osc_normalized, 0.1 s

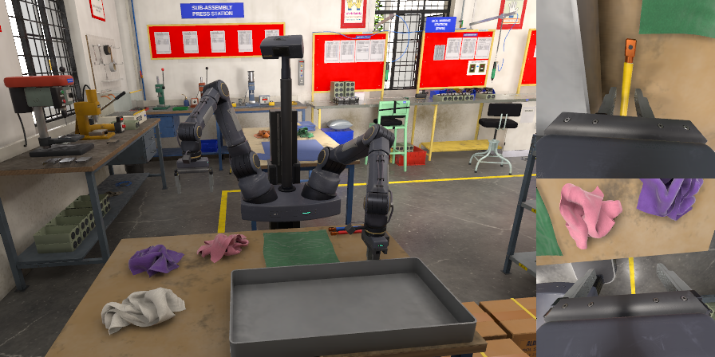R 325 -398 214, 0 0 -100, 0 -100 0, 110. L 604 201 12, 0 0 -100, -100 0 0, 32. Base. Camera 1583 -213 665, -95 7 -32, 8 100 -3

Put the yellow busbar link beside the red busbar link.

[0.000, 0.000, 0.000, 0.000, 0.000, 0.000, -1.00, 0.000, 0.000, 0.000, 0.000, 0.000, 0.000, 0.99, 0.000, 0.000, 0.000]
